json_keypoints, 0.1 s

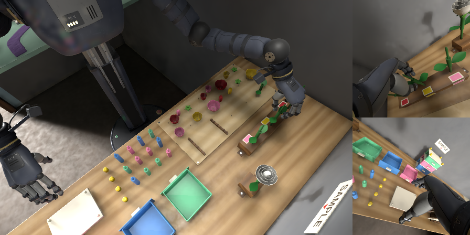R 430 -310 214, 0 0 -100, 100 0 0, 96, tips 15 -12 123, 21 106 124, 4 106 125, -13 107 122, -28 104 102. L 631 436 136, 2 -3 -100, -99 -17 -2, 21, tips 15 -29 124, 23 -65 125, 7 -64 125, -10 -41 61, -22 -40 55. Base. Camera 772 -32 742, -48 21 -85, 54 84 -10
{"right": {"points": [430.3, -309.9, 333.7, 372.2, -309.9, 213.7, 488.2, -309.9, 213.7], "thumb": [15.0, -12.0, 123.1], "index": [21.1, 105.7, 124.2], "middle": [4.0, 106.3, 125.3], "ring": [-12.5, 106.7, 121.6], "little": [-28.2, 104.4, 102.2]}, "left": {"points": [628.2, 440.1, 256.4, 610.8, 432.7, 136.1, 651.2, 439.5, 136.9], "thumb": [14.7, -28.6, 124.5], "index": [23.4, -65.1, 125.3], "middle": [6.7, -64.1, 125.2], "ring": [-9.6, -40.6, 61.3], "little": [-21.8, -39.9, 55.4]}, "base": [0.0, 0.0, 0.000]}

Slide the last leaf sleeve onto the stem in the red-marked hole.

{"left": {"points": [628.3, 440.2, 257.4, 610.3, 432.6, 137.1, 652.0, 439.6, 137.8], "thumb": [14.8, -27.8, 124.5], "index": [23.3, -66.0, 125.2], "middle": [6.7, -65.4, 125.3], "ring": [-9.6, -40.7, 64.5], "little": [-21.7, -40.0, 56.7]}}
